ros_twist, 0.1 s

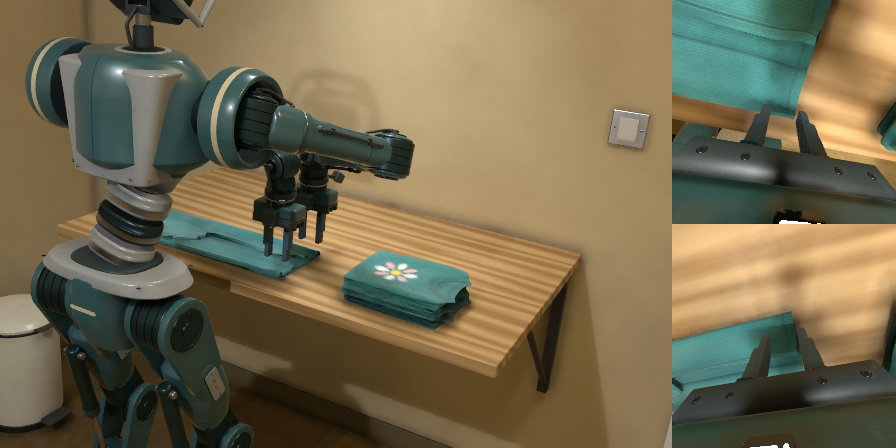R 447 -137 857, 0 -1 -100, -1 -100 1, 36. L 309 -133 856, 1 1 -100, 1 -100 -1, 36. Base. Camera -1080 -1009 1544, 83 44 -35, 49 -87 7

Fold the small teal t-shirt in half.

right_twist: {linear: {x: -0.002, y: 0.011, z: -0.020}, angular: {x: 0.00, y: 0.00, z: 0.00}}
right_gripper: {position: 0.036}
left_twist: {linear: {x: 0.002, y: 0.005, z: -0.025}, angular: {x: 0.00, y: 0.00, z: 0.00}}
left_gripper: {position: 0.036}
cmd_vel: {linear: {x: 0.000, y: 0.000}, angular: {z: 0.00}}
